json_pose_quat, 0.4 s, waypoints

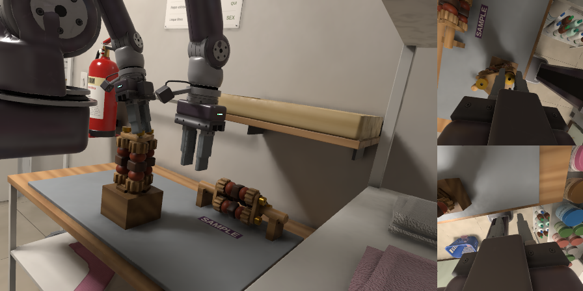R 332 -232 252, 0 0 -100, 0 -100 0, 31. L 366 -5 277, 5 -34 -94, -99 -13 0, 23. Base. Camera -109 -621 405, 78 59 -19, 62 -77 14
{"right": {"position": [0.332, -0.232, 0.252], "rotation": [0.002, -1.000, 0.001, -0.002], "gripper": 0.031}, "left": {"position": [0.366, -0.005, 0.277], "rotation": [0.115, 0.739, -0.651, 0.133], "gripper": 0.023}, "base": [0.000, 0.000, 0.000]}

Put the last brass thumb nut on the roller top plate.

{"left": {"position": [0.364, -0.006, 0.276], "rotation": [0.133, 0.638, -0.750, 0.114], "gripper": 0.020}}
